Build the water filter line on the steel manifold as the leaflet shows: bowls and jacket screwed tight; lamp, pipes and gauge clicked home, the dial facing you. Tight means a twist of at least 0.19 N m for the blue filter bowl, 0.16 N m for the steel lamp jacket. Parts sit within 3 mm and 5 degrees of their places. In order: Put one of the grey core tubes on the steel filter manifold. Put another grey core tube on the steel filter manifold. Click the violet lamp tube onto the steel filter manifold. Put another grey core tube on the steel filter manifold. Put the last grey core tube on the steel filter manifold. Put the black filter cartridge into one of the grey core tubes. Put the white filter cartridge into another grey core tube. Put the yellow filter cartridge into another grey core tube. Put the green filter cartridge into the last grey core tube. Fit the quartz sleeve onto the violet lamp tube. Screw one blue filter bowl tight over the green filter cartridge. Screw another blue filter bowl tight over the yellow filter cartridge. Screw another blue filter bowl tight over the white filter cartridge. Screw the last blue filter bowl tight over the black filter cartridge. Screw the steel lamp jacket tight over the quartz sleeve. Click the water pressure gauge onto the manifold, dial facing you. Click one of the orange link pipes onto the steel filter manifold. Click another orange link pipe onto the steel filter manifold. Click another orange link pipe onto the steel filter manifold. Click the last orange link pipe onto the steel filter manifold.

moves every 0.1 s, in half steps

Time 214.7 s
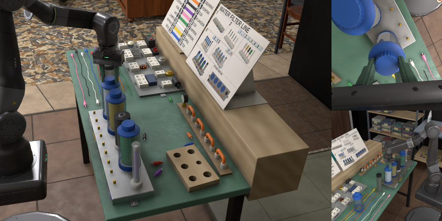C534 R449689584500600500402500520042e383588536

R499498499500518500500
R499498499500512500500
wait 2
R499498499500508500519
hold
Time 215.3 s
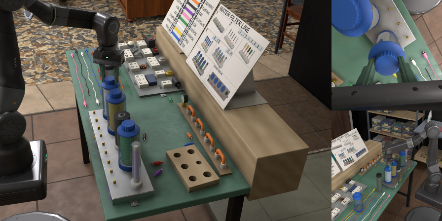C534 R450689584500600500403500523042e383588536

hold
hold
hold
hold
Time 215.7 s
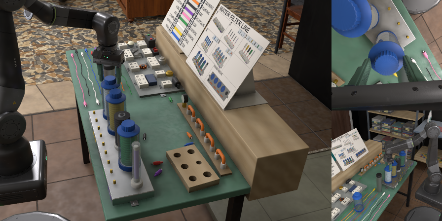C534 R449689584500600500403500525061e383588536

hold
hold
R499484499
R499468499
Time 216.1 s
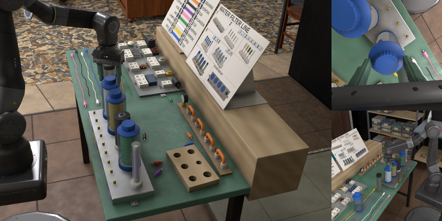C534 R449688584500600500403500526061e383587536

R498462504
R497464514500498500508
R494476535500492500500
R492486559500482500500
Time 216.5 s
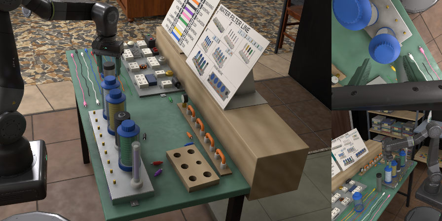C534 R449681588500600500403500523068e381587535

R486496580500462500500
R484500593500444500500
R484502596500434500500
R484502596501430501500
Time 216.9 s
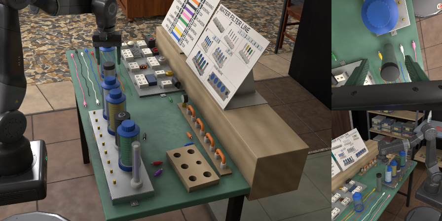C534 R446681608500600499401500485069e385590546

R483502594503430500500
R483502594503430500500
R483502594501430499500
R486502594500430500500
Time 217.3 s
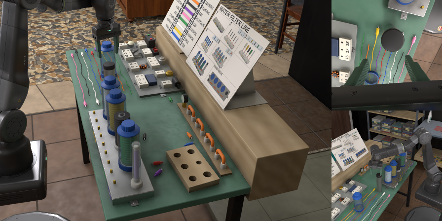C534 R442681629500600500423500436069e387595559

R484502593501430501500
R483502594503430500500
R483500594501430499500
R484500596500430500500
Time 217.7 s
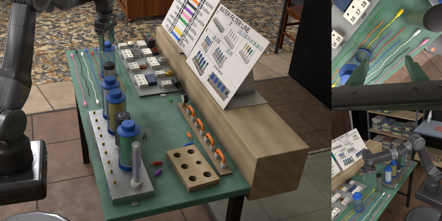C534 R438682651500600500467500406069e389603574

R484502593501430501500
R484502590503432500500
R485500584501444499500
R487502574500456500500
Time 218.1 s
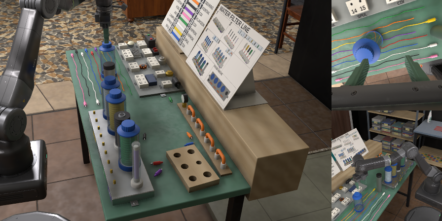C534 R435682671500600500516500401069e390615590

R489508562501472501500
R492512548503486500500
R493514528501494499500
R495516513
